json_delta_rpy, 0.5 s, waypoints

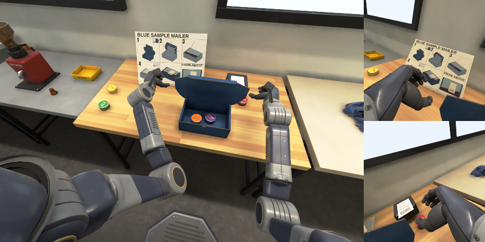R 713 -212 957, 70 47 -54, 64 -75 18, 40, tips 15 19 124, 21 74 125, 4 74 125, -12 75 121, -27 77 109. L 686 230 971, 68 -45 -57, -65 -73 -20, 40, tips 15 -20 125, 21 -74 126, 4 -74 125, -13 -75 121, -28 -77 109. Base. Camera 108 16 1428, 60 13 -79, 21 -98 0

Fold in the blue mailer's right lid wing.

{"right": {"position": {"x": -0.4, "y": 0.1, "z": 0.1}, "thumb": {"thumb_x": 0.2, "thumb_y": -0.1, "thumb_z": 0.0}, "middle": {"middle_x": 0.0, "middle_y": 0.2, "middle_z": -0.2}, "ring": {"ring_x": -0.1, "ring_y": 0.1, "ring_z": 0.0}, "little": {"little_x": 0.1, "little_y": -0.2, "little_z": 0.0}}, "left": {"position": {"x": 22.4, "y": -6.3, "z": -15.4}, "rotation": {"roll": -2.8, "pitch": -0.5, "yaw": 1.7}, "thumb": {"thumb_x": 0.1, "thumb_y": 0.5, "thumb_z": -0.5}, "index": {"index_x": 0.0, "index_y": 0.1, "index_z": 0.0}, "middle": {"middle_x": -0.9, "middle_y": -0.5, "middle_z": 0.8}, "ring": {"ring_x": 0.4, "ring_y": 0.8, "ring_z": 0.5}, "little": {"little_x": 0.0, "little_y": 0.5, "little_z": 0.5}}, "base": {"forward": 0.0, "left": -0.1, "turn_left": 0.0}}
